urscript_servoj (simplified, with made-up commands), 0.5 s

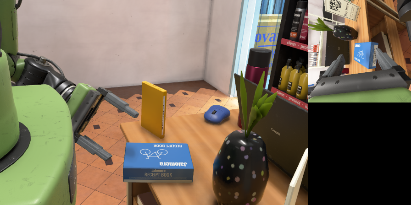R joints -87 81 7 97 68 34 -10, 230 236 745, 70 -58 -42, -57 -10 -82, 94. Torso joints 167. Camera 135 -288 1043, 28 88 -39, 96 -29 3
servoj([-1.5197, 1.4215, 0.1260, 1.6902, 1.1874, 0.5986, -0.1759])
rq_move(0)
set_torso([0.167])

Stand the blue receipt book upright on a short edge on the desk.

servoj([-1.4940, 1.5776, 0.1295, 1.4831, 1.1879, 0.6531, 0.0317])
set_torso([0.165])
